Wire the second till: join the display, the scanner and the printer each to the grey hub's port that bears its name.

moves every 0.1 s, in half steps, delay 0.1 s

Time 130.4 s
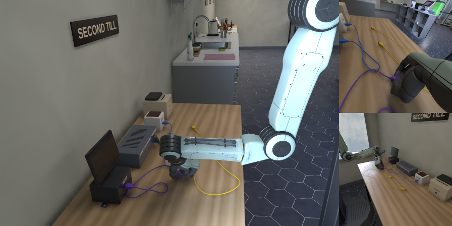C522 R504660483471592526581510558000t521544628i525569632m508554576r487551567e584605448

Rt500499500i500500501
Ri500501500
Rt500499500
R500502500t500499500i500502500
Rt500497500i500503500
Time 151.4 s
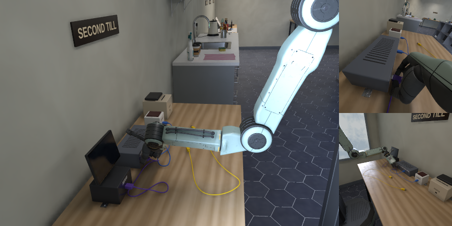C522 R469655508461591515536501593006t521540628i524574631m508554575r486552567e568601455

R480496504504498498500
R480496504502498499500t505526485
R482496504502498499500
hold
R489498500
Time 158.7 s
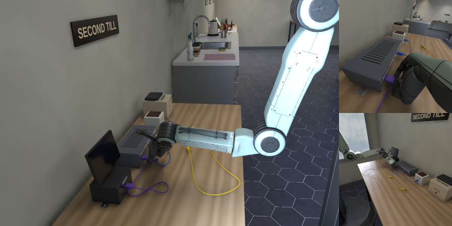C522 R473654509455588511523500597005t519540627i524573630m508553586r487549577e580604454

Rt507497502m500500502
R494494501m500500501
R496474500t507498502
R499456498t507498502i500499500
R522454495500502500500t502500501
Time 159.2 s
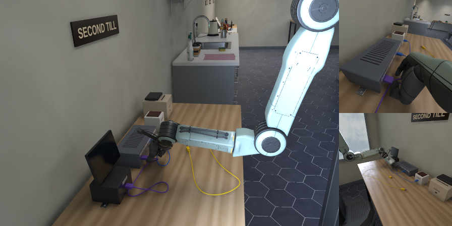C522 R473650509454588511523500597009t525536629i524576630m508552590r487549580e580604453

R550462494500506500500t497501500
R568478505500524500500t496502500
R578498519500542500500
R576510528500552500500
R573514534499558498500
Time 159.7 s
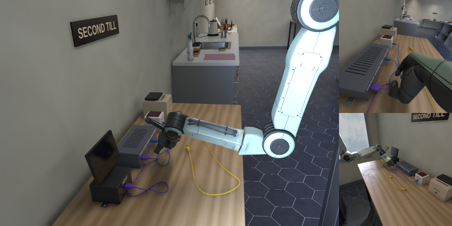C522 R490644511457588521544500590007t523538629i524575630m508552590r487549580e587606452

R572510534499560498500
R574506535501560497500
R572512534501560497500
R565518535499556498500
R556522528499546498500
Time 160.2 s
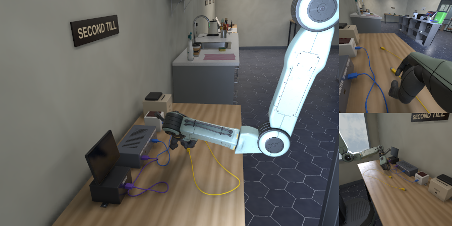C522 R510647521475588540585500553007t523538629i524575630m508552590r487549580e582605455

R542522521501536497500
R528518514502524499500
R517510508500514500500
R508504503
hold
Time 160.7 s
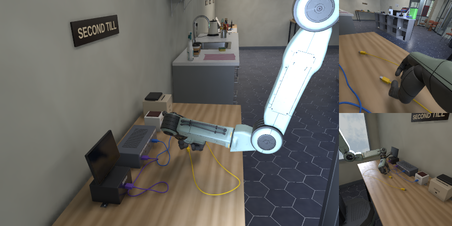C522 R519651526486588545595500530007t523538629i524575630m508552590r487549580e580604457

hold
hold
R500500504498504505500t499502500i500497501
R500502511497506512500t499501499i500498500m500500499
R502504514496506517500t501508495i502491496m500500497r500500497
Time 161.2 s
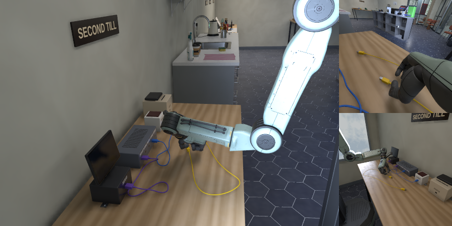C522 R519652527483588544596505527005t522539629i524573631m508552590r487549580e580604457

R503506516495508519500t500501500i500499500m500501500r500499500
R504508518496508521500t501504498i501495498m500500499r500500499
R504512520494508522500t499496502i499503502m500500502r500500502
R503516523494510522500t499498501
R501520523495508519500r500500501
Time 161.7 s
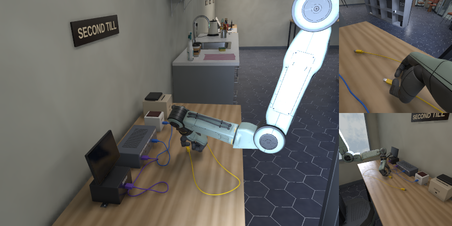C522 R519655532469585542595525519002t522541628i524571630m508552589r487548580e584605458

R501520513497504512500
R502518504
R500514500
R499512498
R497508497t500500501
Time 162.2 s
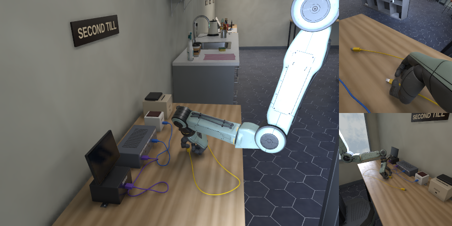C522 R519659534465584542594531517002t523541627i524572630m508552590r487548580e585605458

R492506497
R488506498500500500500t499499502
R486506497
R488508497498500501500t498497503
R488508498499500503500t498496503
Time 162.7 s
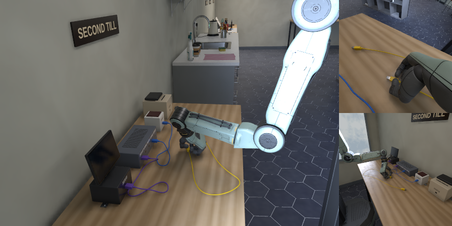C522 R517659534464584542593532516001t524542627i524572630m508552590r487548580e583604459

Rt497496503
Rt498499502
Rt498500501
Rt499501500i500501502
Rt500502499i500501501
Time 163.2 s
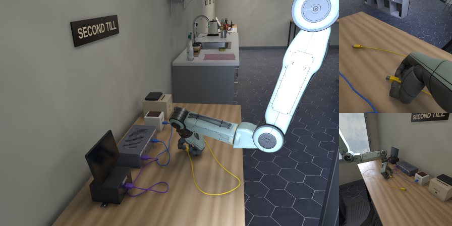C522 R516660533464583541593533516005t521538631i524572630m508552590r487548580e583604459

R496504500t501502499
R491506500499500503500t501502498
R488508498499500498500t501502498
R488510498502500488500t501502498
R488512498503498477500t501502499
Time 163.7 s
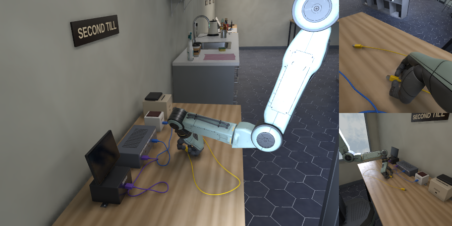C522 R515660533467584542594529516004t522540628i524573631m508552590r487548580e580604460

R488512498504498470500t501501500i499500500
R493512499506500469500t500503499i500497499m500500499r500500499
R495510498505500472500i501496498m500500497r500500497
R497508497502500480500t500504499i501495499m500500496r500500496
R497506499501500487500t500503499i500496499m500500496
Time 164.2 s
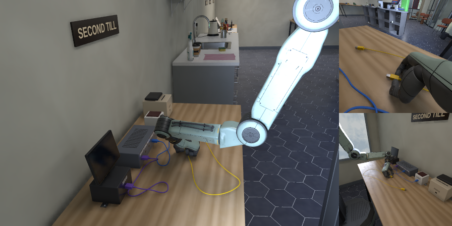C522 R514662533489588546598503517002t523541628i525572629m508552587r487548577e568600463

R498504501501500493500t500503499m500500496r500500496
Rt500504499i500496499m500500496
Rt500504499i501495498m500500496r500500497
Ri501496499m500500496r500501497
Rt500502500i501497499m500500496r500501497
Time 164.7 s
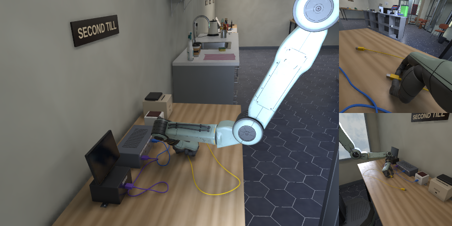C522 R514662533492588546598500517000t523542627i524571630m508552581r487549573e566599464

Rt499501500i500498499r500501497
Ri500499500m500501499r500501499
R500502500t499500500m500500501
R500500500t501500500i501500500r500499502
R500492500t500499500i500501500
R500484500r500499501
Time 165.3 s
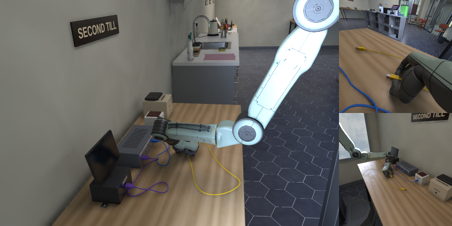C522 R514661533492588546598500517002t523541628i525572630m508552579r487549572e567599464

R503476497498496510500t500499500i500501500
R509472492495492519500t500499500i500501500
R513482490495490524500
R510496489496490526500
R506502493497494519500t500499500m500500504r500500503
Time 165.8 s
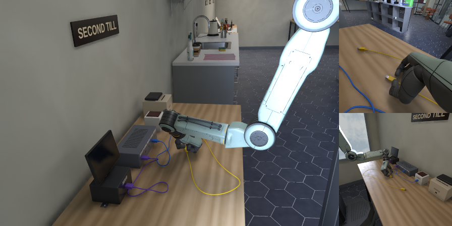C522 R515657531474587542596518524004t523540627i525574630m508552579r487549572e579604459

Ri499501500m500500507r500500505
Rt499498501m500500507r500500506
Rm500500506r500500505
Rm500500503
Rm500500502
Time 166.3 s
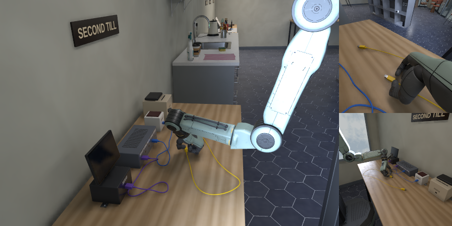C522 R515657531471586541595521524006t522538628i524575630m508552588r487549579e581604459

Rt500501500m500500501r500500501
R502504506500504504500
R506508515498512510500t501507498i501494498m500500499r500500499
R509508516497514512500t500502500i500498500m500501501r500500501
R507508512498512510500t500503499i500497499m500501500r500500499
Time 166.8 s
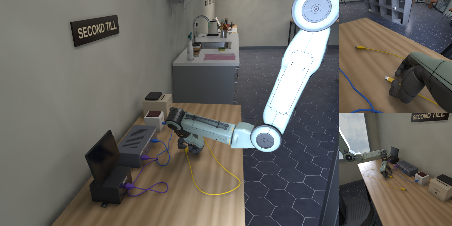C522 R516658533468585542595527517000t523543627i524571629m508552588r487549579e581604459

R505512507500508504500t501508496i502492496m500500497r500500497
R501514502t500499501i500500501m500500501r500500501
R497514499499500503500t500502500i500497499m500500499r500500499
R491510500t498493505i499505503m500500503r500500502
R488512498t497492506m500500501
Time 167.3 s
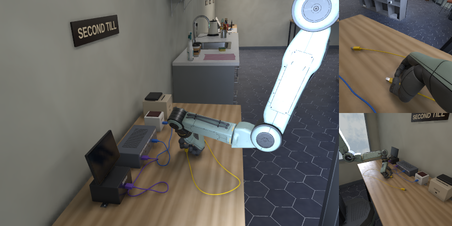C522 R516659534467584543594530514000t524547624i525569629m508553588r487549578e581604460

R487512499t496491507
R482512499t496489508
R481514497500500496500t495488508
R486516497500500489500t495490507
R486516497500498485500t494490507
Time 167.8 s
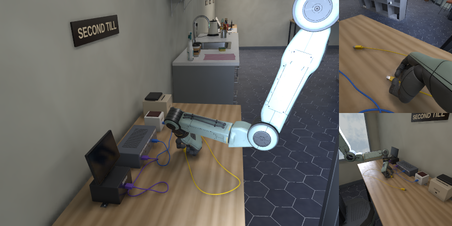C522 R513659533469585544595528514000t524543626i524572630m508552589r487549579e577603461

R486516497502498480500t494490507
R487512501504500474500t496497503
R487500499503500477500t502505498
R493500499503500481500t503506497
R497504499503500486500t503506496
